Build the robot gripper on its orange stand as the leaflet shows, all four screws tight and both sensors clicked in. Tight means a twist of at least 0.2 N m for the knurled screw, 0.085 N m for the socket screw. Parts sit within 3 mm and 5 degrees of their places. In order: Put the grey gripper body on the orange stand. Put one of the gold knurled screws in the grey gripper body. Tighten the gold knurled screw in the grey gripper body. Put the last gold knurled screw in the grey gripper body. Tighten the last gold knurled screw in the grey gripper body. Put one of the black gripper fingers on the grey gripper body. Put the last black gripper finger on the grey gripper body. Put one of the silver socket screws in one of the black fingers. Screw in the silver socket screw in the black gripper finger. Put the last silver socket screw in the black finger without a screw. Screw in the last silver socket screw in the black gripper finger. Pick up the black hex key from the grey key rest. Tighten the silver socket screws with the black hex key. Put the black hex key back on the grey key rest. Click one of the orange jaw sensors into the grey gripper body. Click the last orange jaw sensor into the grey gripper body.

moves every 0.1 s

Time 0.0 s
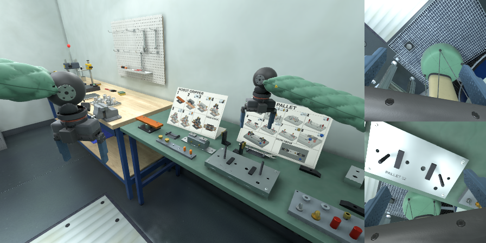C525 R584588422500600500599500490110e656556320 L429582354500600500599500490110e334490277 E506524

R501499499 L501499499
R501497499 L501496498
R501492498e495495504 L501491498e505491508
R501485498e496488504 L500485498e505483508
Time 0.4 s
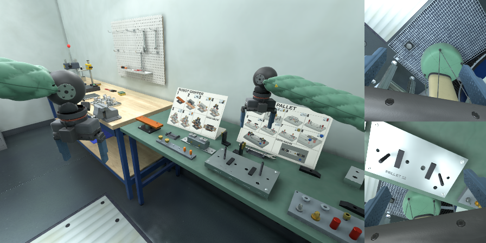C525 R584588422500600500599500490110e656557319 L429581354500600500599500490110e334491277 E506524

R501478498e495482505 L500479498e505478508
R500474498e494481505 L501473498e505477507
R500474499e494481505 L501473499e505477507
R501477500e495482505 L501477499e505477508
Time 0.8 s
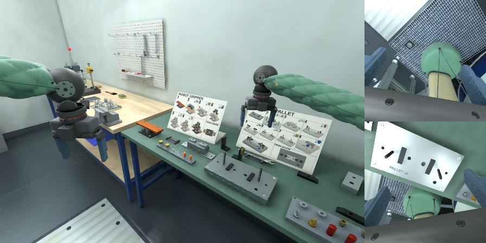C525 R584586422500600500599500490110e655556320 L429580354500600500599500490110e334491276 E506524

R501480499e495483505 L501480499e505478509
R501480499e495483505 L501479499e505478509
R501478499e495481505 L500478499e505477508
R501478498e495481504 L500478498e504477508
